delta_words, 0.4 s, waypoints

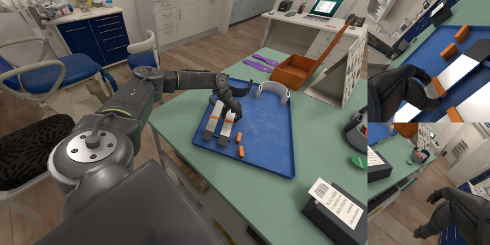R 565 353 -177, 0 100 0, 73 0 68, 66, tips 13 -1 105, 20 76 106, 5 80 105, -9 33 55, -18 32 50. L 222 521 477, 1 100 0, -92 1 40, 37, tips 13 -13 105, 20 -63 106, 6 -62 106, -9 -34 55, -18 -32 50. Base. Head 48 49. Camera 545, 0 76 65, 100 0 0

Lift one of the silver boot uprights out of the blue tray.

R right 0 close 17t500513500i500494500m500492500r500500500l500500500 L right 0 close 17t501483496i499508498m499510497r500500498l500500498 B500500500 E499500
